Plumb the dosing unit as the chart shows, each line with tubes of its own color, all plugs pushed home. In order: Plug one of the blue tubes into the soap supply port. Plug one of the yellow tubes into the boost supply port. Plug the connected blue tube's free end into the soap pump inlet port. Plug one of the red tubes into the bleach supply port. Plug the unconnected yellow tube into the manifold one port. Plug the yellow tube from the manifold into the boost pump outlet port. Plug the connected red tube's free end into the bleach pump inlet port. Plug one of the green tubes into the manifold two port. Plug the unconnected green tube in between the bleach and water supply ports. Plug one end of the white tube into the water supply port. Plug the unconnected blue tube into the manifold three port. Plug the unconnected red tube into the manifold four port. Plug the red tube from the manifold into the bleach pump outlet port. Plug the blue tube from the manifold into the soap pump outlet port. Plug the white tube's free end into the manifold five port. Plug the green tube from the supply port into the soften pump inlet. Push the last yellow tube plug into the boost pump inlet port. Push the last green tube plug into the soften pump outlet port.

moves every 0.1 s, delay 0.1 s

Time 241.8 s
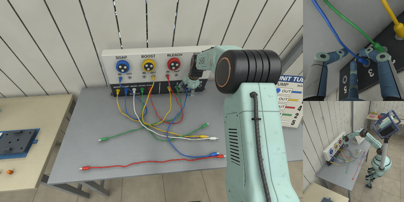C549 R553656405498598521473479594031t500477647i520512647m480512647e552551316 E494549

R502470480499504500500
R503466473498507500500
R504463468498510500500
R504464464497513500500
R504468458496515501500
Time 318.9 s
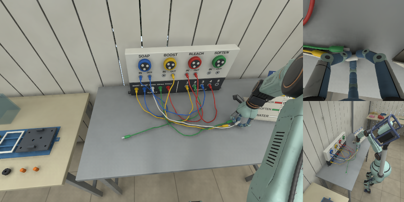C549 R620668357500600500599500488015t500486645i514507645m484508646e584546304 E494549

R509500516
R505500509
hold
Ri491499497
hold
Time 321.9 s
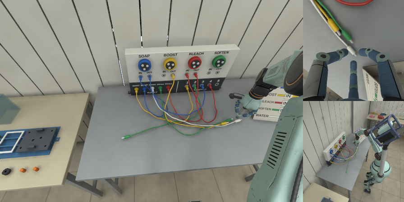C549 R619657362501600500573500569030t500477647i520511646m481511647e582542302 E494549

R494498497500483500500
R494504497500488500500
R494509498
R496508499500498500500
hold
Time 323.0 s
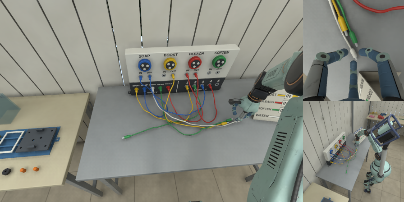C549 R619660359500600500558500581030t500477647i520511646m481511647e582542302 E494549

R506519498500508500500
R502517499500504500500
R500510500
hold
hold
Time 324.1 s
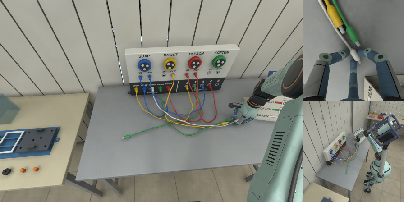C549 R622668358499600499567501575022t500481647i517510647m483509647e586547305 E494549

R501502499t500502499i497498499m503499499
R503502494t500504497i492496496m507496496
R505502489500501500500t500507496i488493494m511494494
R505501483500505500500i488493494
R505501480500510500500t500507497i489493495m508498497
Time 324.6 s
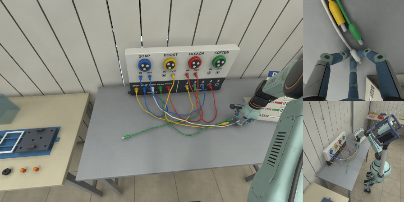C549 R623669356499600500567501574016t500485646i516510646m487506645e586546304 E494549

R505501480500514500500i490492495m506501499
R506500481500515500500
R506500481500514500500m506501498
R506500481500512500500i489491494
R505500483499507500500
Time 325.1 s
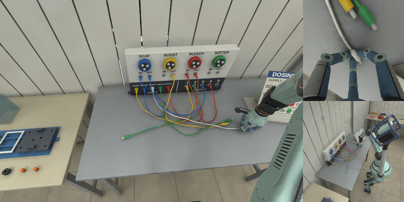C549 R626669346499600500581500558014t500485646i516510646m489505645e588542299 E494549

R505500486
R503500492i490491494m505502498
R500500497500500500500
hold
hold
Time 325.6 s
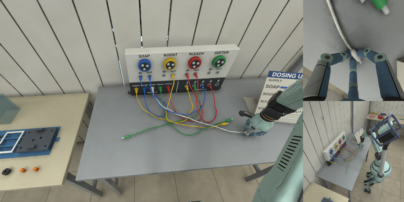C549 R628668339500600500586500551014t500485646i516509646m489505645e589540297 E494549

R501499500t500505498i492493496m504501499
R501498500t500502500i497497499m501501500
R500497500t500499500i501501500m499501500
R500497500t500497500i503501500m497502500
R500498500t500495499i504502499m496503500
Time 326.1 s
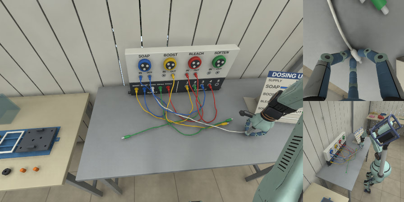C549 R628668339500600500586501551016t500485646i517510647m489505645e589540296 E494549

Rt500493500i504503499m492506501
Ri502501500
Rm495503502
Rm498502501
Rt500499501m499501501
R500499500i499500500m501500500
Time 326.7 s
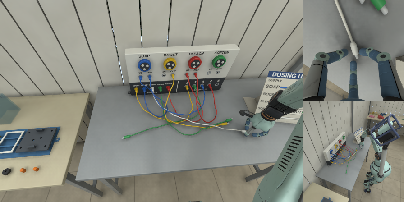C549 R628667339500600500586501551031t500477646i521512647m480512646e588540296 E494549

R499492500t500503499i495497498m505497498
R498485501t500501500i499500500m501500500
R493479502m499501500
R487478503
R483481505
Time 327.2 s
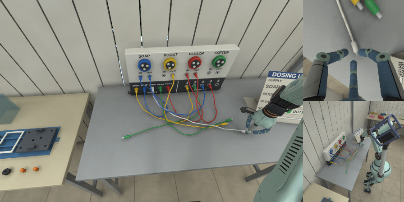C549 R626660340500600500586500551029t500477647i519511646m481511646e586537294 E494549

R482487505
R488499504
R494508502
R498508501
hold
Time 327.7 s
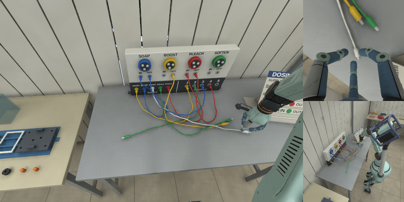C549 R619658342500600500586500551030t500477647i520512646m480512646e581533293 E494549

hold
hold
R496508500500505500500
R492515501500509500500
R492517501500510500500
R493517500501510500500
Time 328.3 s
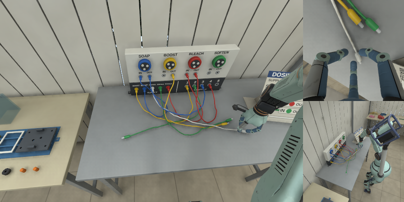C549 R617662342500600500590501543030t500477647i520512646m480512646e581535295 E494549

R496515500
R498511500500502500500
R499506500
hold
hold
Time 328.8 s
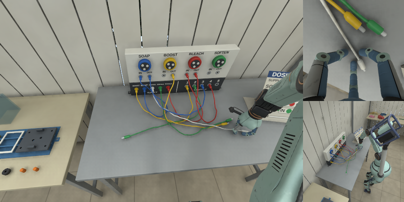C549 R616668342500600500593500536030t500477647i520512646m480512646e582538298 E494549

R501501501t500505500i496498500m503498500
hold
R500502501t500505500i496497500m503498500
Rt500505500i496497500m503498500
R501502500t500505500i496497500m503498500
Rt500505500i496498500m503498500
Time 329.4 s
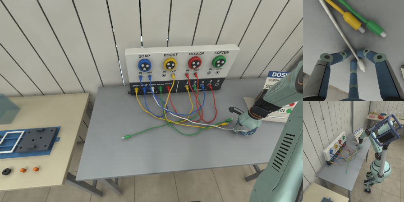C549 R616668342500600500593500536018t500484647i515508647m484509646e583538298 E494549

R502502500t500505500i496498500m504498500
Rt500504500i496498500m504498500
R502502500t500505500i495498500m504498500
Rt500505500i495497500m504498500
R502502500t500506499i495496499m505497500
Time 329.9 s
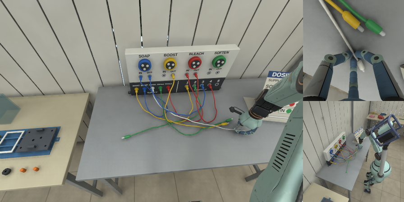C549 R616668342500600500593500536009t500489648i511507647m488507647e583538298 E494549

Rt500502499i498499499
R502502499m507496499
R502499499m507496498
R501495500m507496499
R500490500m507496499
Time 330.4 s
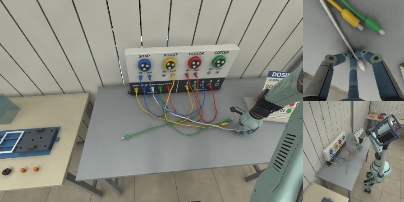C549 R617668342500600500593500536007t500489648i512507648m491505648e583538298 E494549

R500485500m508496498
R500484500t500506498i493496497m507496496
R500490500t500511495i486492492m513493491
R500496500t500515492i480489488m518490487
Rt500515491i479488487m519490486
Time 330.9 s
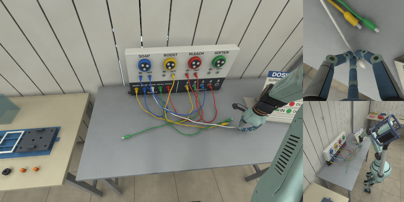C549 R617661342500600500593500536002t500492647i512506648m495501647e581535295 E494549

Rt500514492
R500500500i480489488m519491487
R500491501
R500480502
R499468507500495499500
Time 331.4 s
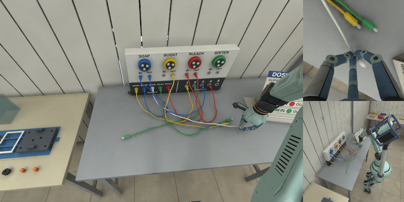C549 R617659342500600500593500536001t500492646i511506647m495501647e580534294 E494549

R498460512500489499500
R498457516500484499500
R498460516500482500500
R498464516499481500500
R498466517500481499500
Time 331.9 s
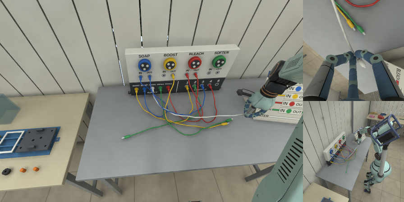C549 R616638350501600501581499558001t500492647i511506647m495501647e575528289 E494549

R498470517500481499500
R498472517500481499500
R498475519500481499500
R498477521500481499500
R498485524500481500500
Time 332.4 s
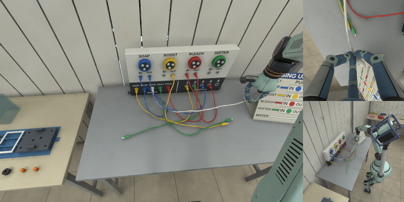C549 R615622360503600501555497584001t500492647i511506647m495501647e572527288 E494549

R497493527501481500500
R497503528501481500500
R497512526501481499500
R498518524501481499500
R498522522501481500500
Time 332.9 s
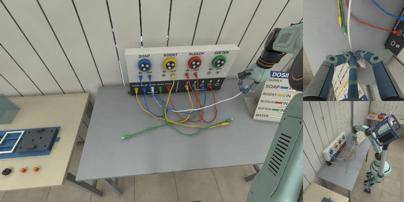C549 R613622374502600503521496598001t500492647i511506647m495501647e574533296 E494549

R498526520501481500500
R498527518501481499500
R498528519501481499500
R498530520502481500500
R498533523502481500500
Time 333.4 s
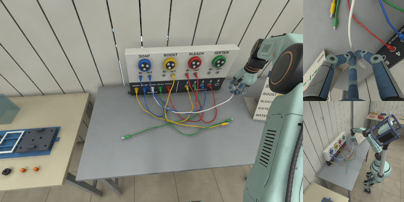C549 R612637385501600505485495599001t500492647i511507648m494501647e577544306 E494549

R498533526501481500500
R497532528501484500500
R497529528501488500500
R497523525501493500500
R498517519
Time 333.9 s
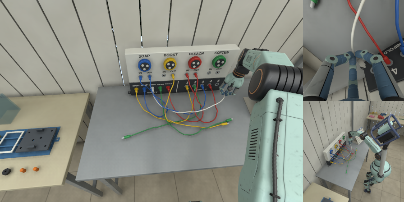C549 R610652398499600506458494591001t500492647i511507648m494501647e580562317 E494549

R499510511
R500503504
R500500501
hold
R500500500501500499500
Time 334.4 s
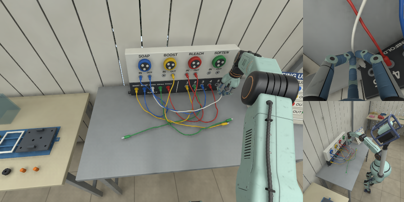C549 R610657403499600507457493590001t500492647i510507648m494501647e580571321 E494549

R498498502505499500500
R494496505510498500500
R494496506510498500500
R495497506507498500500
R498499506504499500500
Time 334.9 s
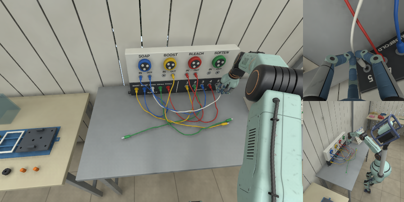C549 R608656406499598519454483587001t500492647i510507648m494501647e579564318 E494549

R500501505
R501502504
R501502504
R501501504500504501500
R501501503500510503500
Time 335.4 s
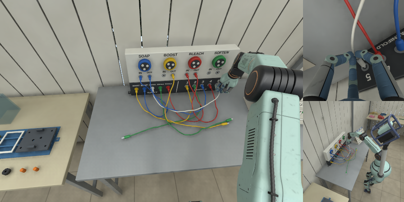C549 R608657408499598521455481587001t500492647i510506648m494501647e579564319 E494549

R502500503500513503500
R502499503500513503500
R500499504501509502500
R500500505
R500500506
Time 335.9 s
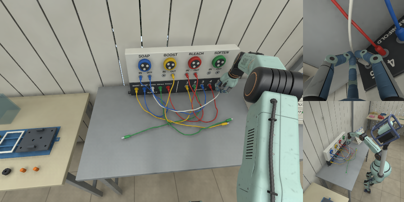C549 R608657409498598521472479594001t500492647i510506647m494500647e579566319 E494549

R499500507500500500500
hold
hold
hold
R500500507t500517490i478488485m522491484
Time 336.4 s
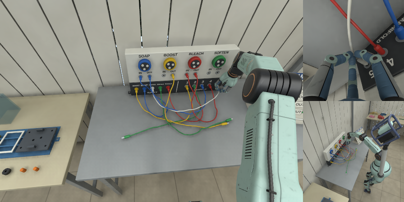C549 R608657410498598521473480594001t500491647i510505647m494500647e579568320 E494549

R500500509t500523485i471484477m529487476
R499500510t500524484i470484476m530487474
R499499512t500525484
R499500512
R499500513
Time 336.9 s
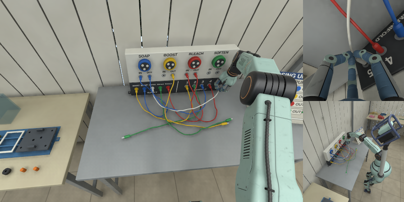C549 R608656413498598520473480594001t500490647i510503647m494498647e580571322 E494549

R499501511
R499500511
hold
R500500509
R500500505
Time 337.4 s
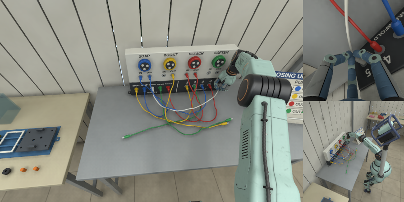C549 R607657414498598520473480594002t500490647i510502647m494497646e580575323 E494549

R501500501
R501500497
R501501495
R500500497m530488475
hold
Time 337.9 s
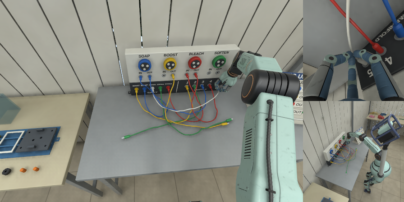C549 R608656411498598521473479594001t500491647i510503647m494499646e579569321 E494549

hold
Rt500524485m529487476
Rt500516490i479490484m520492484
Rt500499497i496500495m501503496
Rt500488500i508507499m487511500
Rt500485501i510508500m485513501
R500500500t500485502i510508501m485512502
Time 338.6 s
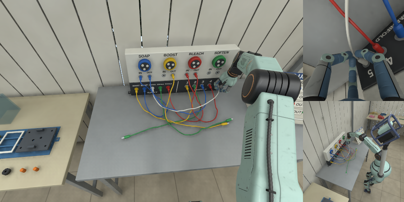C549 R608656411498598521473479594012t500485645i514507645m489504645e579569320 E494549

Rt500494501i505504501m494505501
Rt500499500i501501500
Rt500502500
Ri499499500
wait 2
R501492494
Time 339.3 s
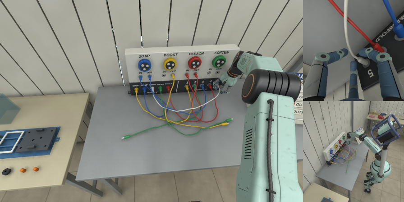C549 R608656411498598521473479594031t500477647i520511646m479512647e579569320 E494549

R501482487
R502475478498500500500
R502474469496499500500
R503480459494499499500
R504487452493498499500
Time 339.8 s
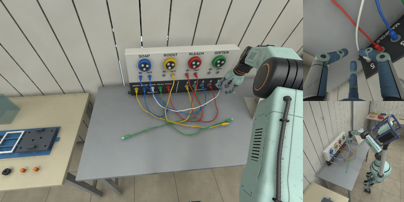C549 R609646400498598518472482594030t500477647i520511646m479512647e578556314 E494549

R503494449492498500500
R503501449491498500500
R504510451491498499500
R503518454492498499500
R502523462494499500500
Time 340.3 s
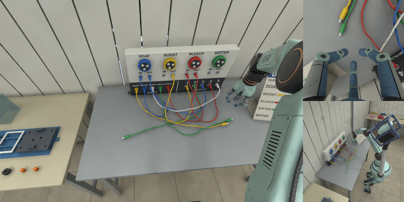C549 R611647372500600505469495595030t500477647i520511646m479512647e577540303 E494549

R502524473496500500500
R501523485
R501520493
R500511498
R500503499
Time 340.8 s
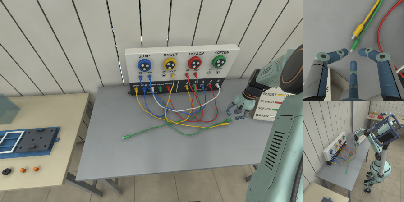C549 R612658361500600500468500595030t500477647i520511646m479512647e578540302 E494549

hold
R500500500
R500501501
R497508501500499500500
R494514500
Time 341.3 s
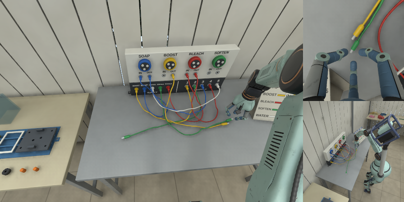C549 R612658361500600500468500595030t500477647i520511646m479512647e578541302 E494549

R494517500500499499500
R496516501500499499500
R498514501
R500511500
R500506500
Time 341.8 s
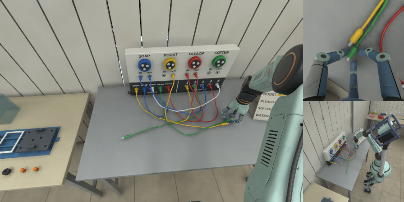C549 R609667361501600500467500594030t500477647i520511646m479512647e579544305 E494549

hold
R500500500
hold
Rt500505500i496498500m504497500
hold
R500501500t500505500i496498500m504497500
R500502500t500505500i496498500m505498500
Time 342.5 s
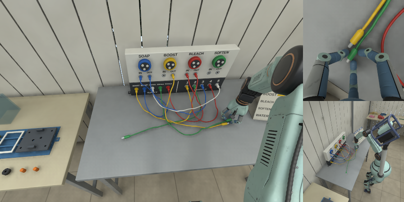C549 R609668361501600500467500594026t500480647i518510646m481511647e579545306 E494549

R500502500t500501500i500499500m505498500
R501502501t500502499i499499499m502499499
R501502502t500505498i494496497m505497497
R505502503t500509496i490494495m508495495
R510501505t500510496i489493495m510493495
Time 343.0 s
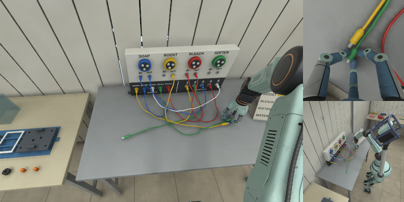C549 R610668362501600500467500594019t500483647i515509646m485509647e579545307 E494549

R516501507t500509496i493494496m508492495
R519500509t500506497i499497499m504494497
R520500509t500507497i500497499m504493497
R520500509i501497500m503493498
R517500508m502493498
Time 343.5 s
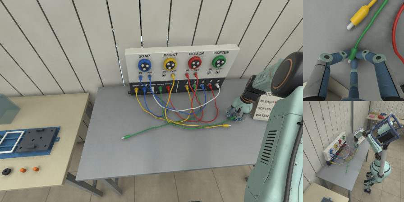C549 R618669366500600500467501594014t500483647i511508645m488509646e583550308 E494549

R513500506
R507500503t500508496i499496499m503493497
Ri500497499
hold
hold
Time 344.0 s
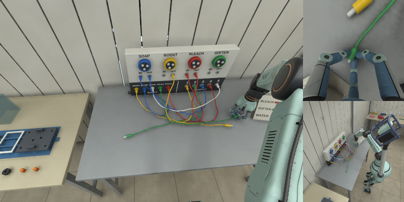C549 R623669368500600500467500594015t500483647i511508645m487508646e586553309 E494549

R500498500t500504498i500498500m501496499
R500497500t500500501i499500500m500500501
R500497500t500498500i502501500m498501500
R500497500t500496500i504502500m496502500
Rt500496499i504502500
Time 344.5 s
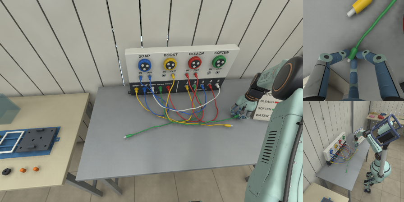C549 R623668368501600500467500594017t500481647i512509645m486509646e586553309 E494549

Ri504502501m496502500
Ri504501501m497501500
Ri504501501
hold
Rm499501500
